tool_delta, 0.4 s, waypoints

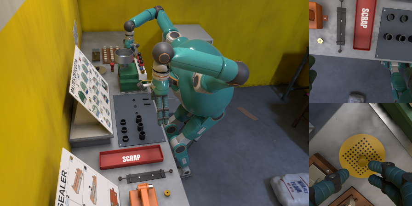R -133 786 1478, 1 100 1, -47 1 -88, 27, tips 0 -25 145, 12 19 146, -12 19 146. L 49 561 658, 0 100 0, -25 0 97, 126, tips 0 75 145, 12 -74 147, -12 -74 147. Base. Camera 862, 4 63 78, 100 -7 0

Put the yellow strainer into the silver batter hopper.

R500500501501499500496t500504500i500501501m500501501 L500500500 B500500500
